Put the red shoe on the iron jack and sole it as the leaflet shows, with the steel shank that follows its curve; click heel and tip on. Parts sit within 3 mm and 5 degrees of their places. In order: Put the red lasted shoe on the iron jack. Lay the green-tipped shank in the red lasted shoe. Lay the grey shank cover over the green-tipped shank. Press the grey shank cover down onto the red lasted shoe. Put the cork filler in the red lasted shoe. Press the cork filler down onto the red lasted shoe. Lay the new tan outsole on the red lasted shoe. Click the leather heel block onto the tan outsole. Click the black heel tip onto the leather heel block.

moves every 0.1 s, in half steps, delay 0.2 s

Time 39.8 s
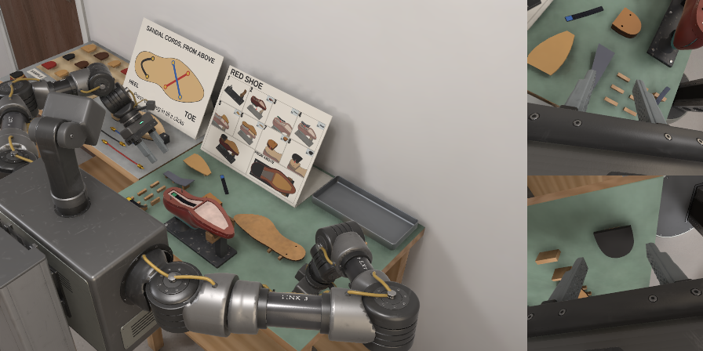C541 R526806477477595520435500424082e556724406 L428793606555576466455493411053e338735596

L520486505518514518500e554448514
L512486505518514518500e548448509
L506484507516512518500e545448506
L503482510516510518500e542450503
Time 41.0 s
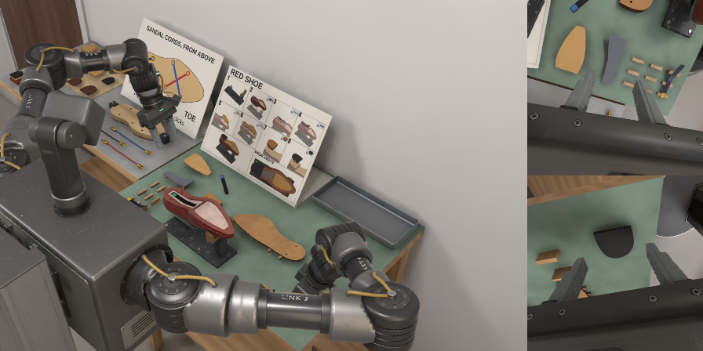C541 R526806477477595520435500424082e556724406 L432785611524595482439500420053e360711598

hold
hold
hold
L501508498
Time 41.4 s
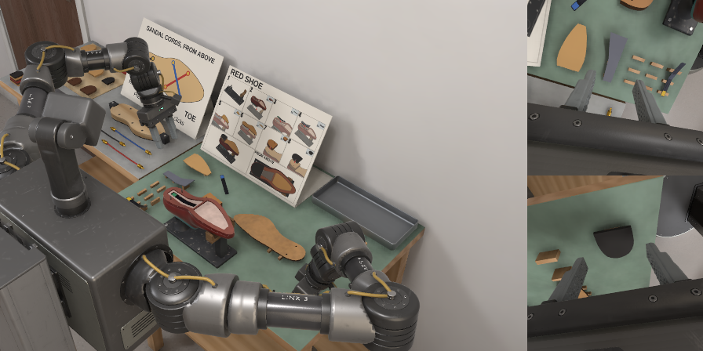C541 R526806477477595520435500424082e556724406 L432785612524595482439500420053e360710598

L505518495
L509538493
L514552490502500499500
L515564487
L517566487
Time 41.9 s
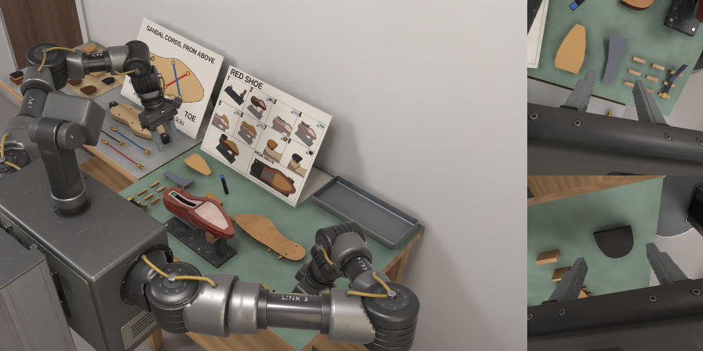C541 R526806477477595520435500424082e556724406 L433790611524595482439500420053e361714599

L513560488
L512548490
L509532493
L505520496
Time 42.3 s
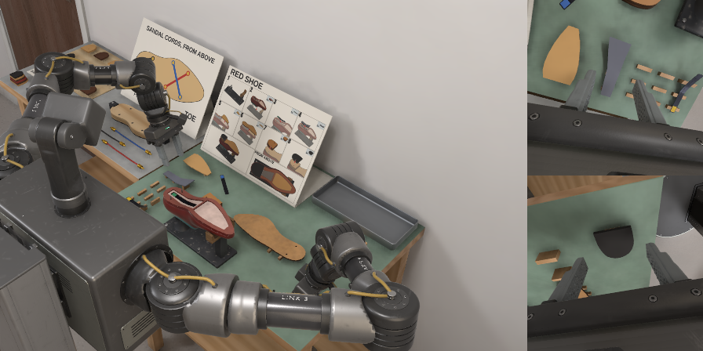C541 R526806477477595520435500424082e556724406 L436802608524596483439500420053e364721600

L502510499
hold
hold
hold
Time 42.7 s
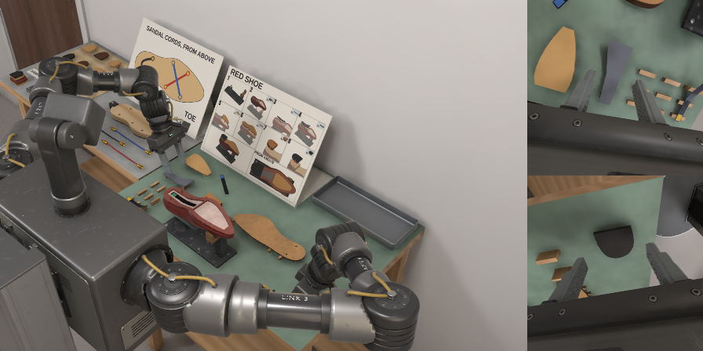C541 R526806477477595520435500424082e556724406 L437806608524596483440501420053e365723600

L501506498
L503516495
L507532494500502500500
L510540493e519516501
Re499500498 L510544491
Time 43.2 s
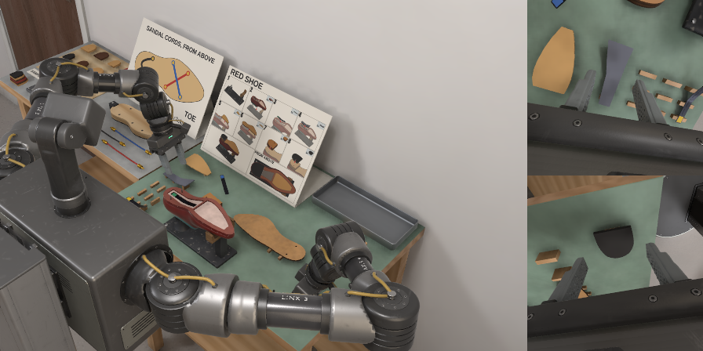C541 R526806477477595520435500424082e556724406 L438808607524596483439501420053e365725600

L510540493500500500500e515520500
L507534494e513516501
L508514498e508504498
hold
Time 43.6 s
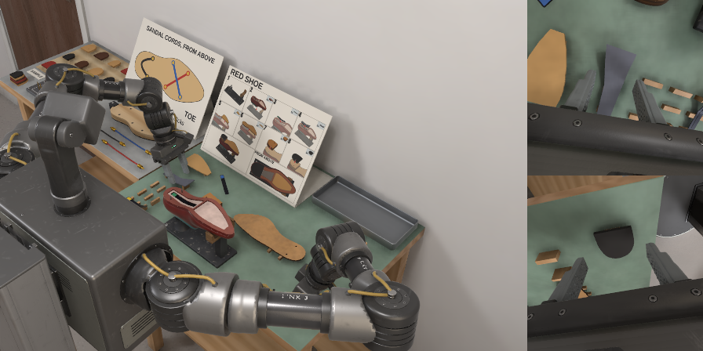C541 R526806477477595520435500424082e556724406 L440817605523596482439500421053e369728600

L499504498
hold
hold
hold
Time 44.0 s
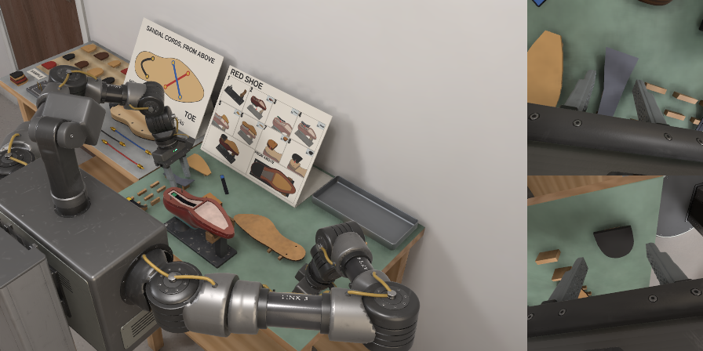C541 R526806477477595520435500424082e556724406 L440818605523596482439500421053e369729600

L500498500500500500460
L500498500500500500460
L500500500500500500460
L500500500500500500460
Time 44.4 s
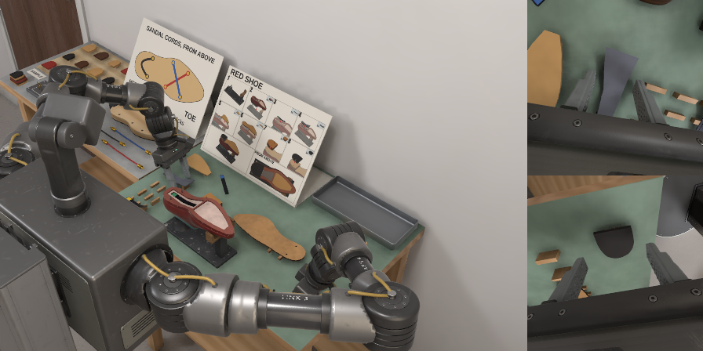C541 R526806477477595520435500424082e556724406 L440818605523596482439500421040e369729600

hold
hold
hold
L500490500
L500480500
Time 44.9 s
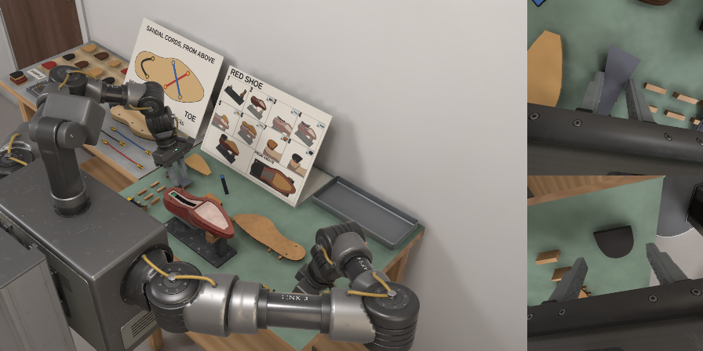C541 R526806477477595520435500424082e556724406 L440818605523596482439500421031e369729600

L501466498
L500456494
L503444482
L507438467
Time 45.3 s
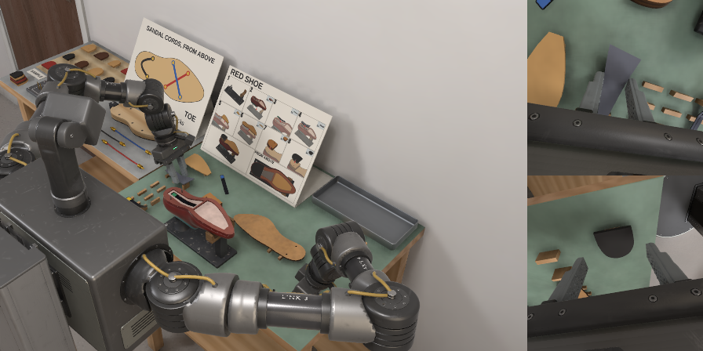C541 R526806477477595520435500424082e556724406 L440813605523596482439500421031e368726600

L512428447498500499500
L514424434
L516422425498500499500e497458497
L519422420497500497500e503458495
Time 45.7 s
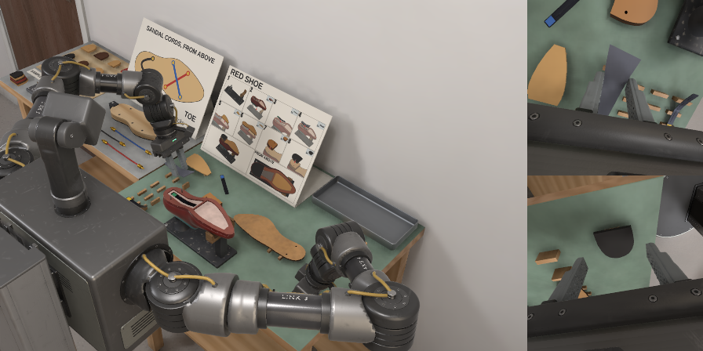C541 R526806477477595520435500424082e556724406 L442801597524595482439501421031e366720600

L520426415e509458493
L518434412496502499500
L520448403496502499500
L523462398495500497500
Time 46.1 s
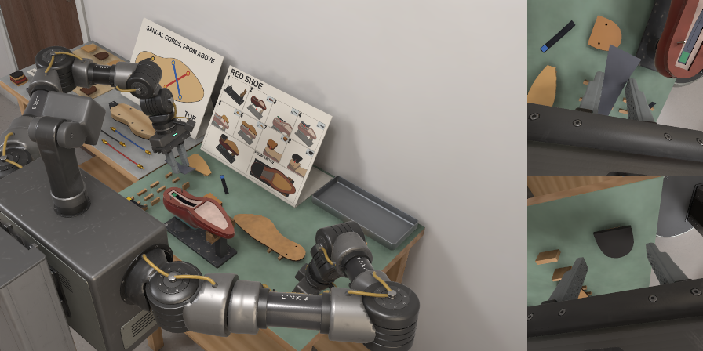C541 R526806477477595520435500424082e556724406 L445787584526595481439501420031e366713599

L523482400495500497500
L520496409495500497500
L516510425
L513516442497500497500
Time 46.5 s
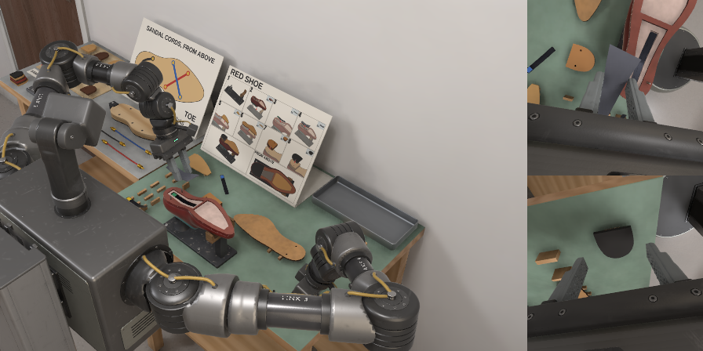C541 R526806477477595520435500424082e556724406 L449779562527594479439499421031e374710598

L508518462
L504514476
L501506489
hold
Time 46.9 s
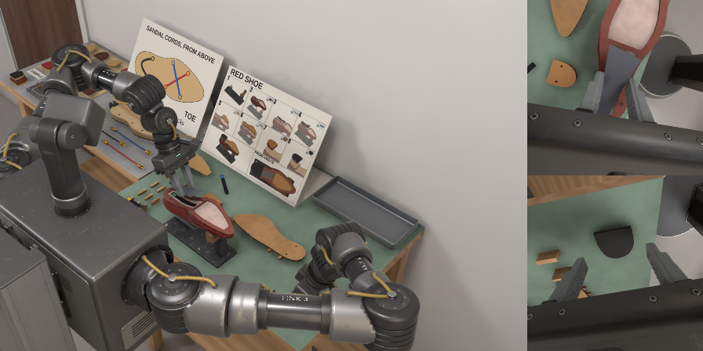C541 R526806477477595520435500424082e556724406 L452782552528593478439499421031e379712597

hold
hold
L500504500500496500500
L500510500500492500500e502498499
L499516498500488500500
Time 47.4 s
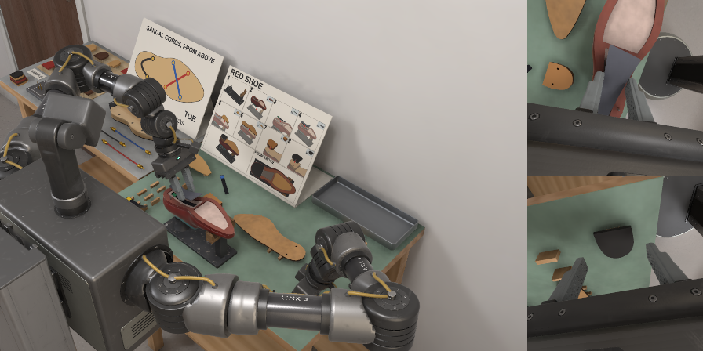C541 R526806477477595520435500424082e556724406 L452783551528593477439499421031e380712597

L499518498500486500500
L501516498500488500500
L501514498
L499512498500498500500
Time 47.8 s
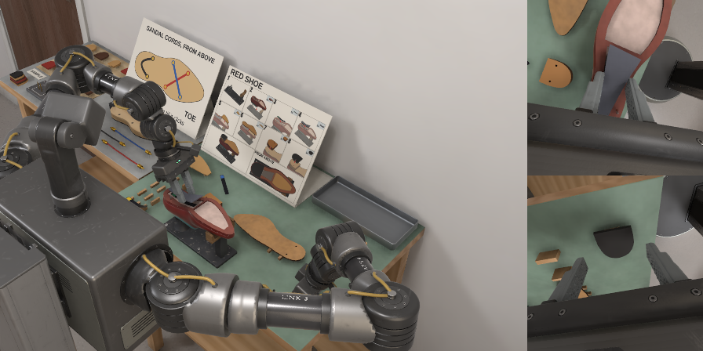C541 R526806477477595520435500424082e556724406 L452786550530593480446499416031e380713597

L498512501
L497506503
L495504504
hold
